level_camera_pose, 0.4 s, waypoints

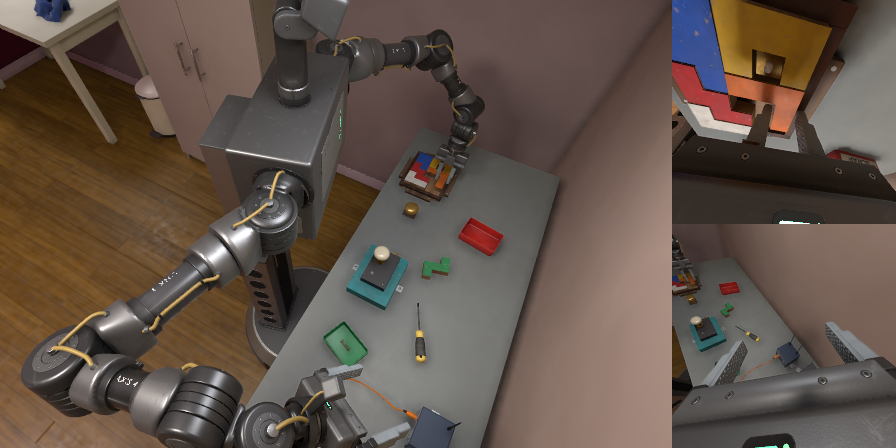R 76 666 116, 79 52 31, 52 -33 -78, 110. L 431 1134 984, -18 94 -30, 87 1 -49, 33. Base. Camera 1173, 1 83 56, 100 -2 0
R519666279579552531552467422110 L608783496482594470587501451033 B500500500

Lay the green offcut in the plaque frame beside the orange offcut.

L607772486487596474581494441033
